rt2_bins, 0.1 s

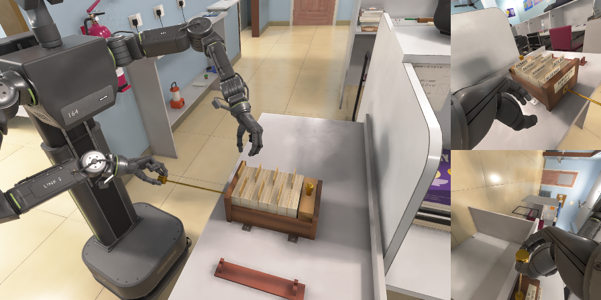R 414 -31 31, 80 17 -58, -21 98 0, 19, tips 13 24 104, 20 55 105, 5 55 105, -8 36 47, -18 35 43. L 627 144 90, 2 -43 -90, -99 14 -8, 28, tips 12 -19 104, 20 -59 105, 5 -59 106, -8 -34 55, -17 -32 50. Base. Camera 962 -442 598, -46 66 -59, 85 52 -8

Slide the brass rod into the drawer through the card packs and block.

0 129 129 128 128 128 128 244 128 128 128 128 128 128 128 128 128 128 128 128 128 128 128 128 128 128 128 128 128 168 128 128 128 128 128 128 128 128 128 128 128 128 128 128 128 128 128 128
